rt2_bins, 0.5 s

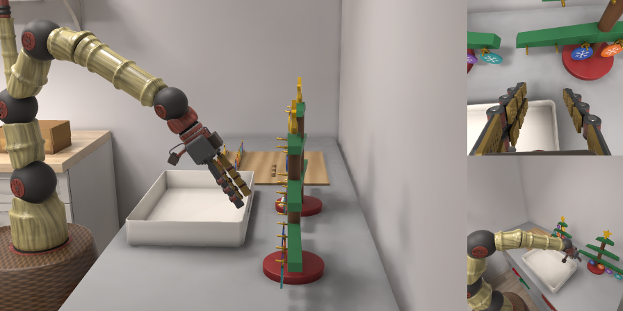R 575 -343 974, 54 -18 -82, -31 -95 0, 56. Base. Camera 351 -1554 1410, 17 95 -26, 98 -18 -3

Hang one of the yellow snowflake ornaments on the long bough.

0 133 224 129 127 123 129 146 128 128 128
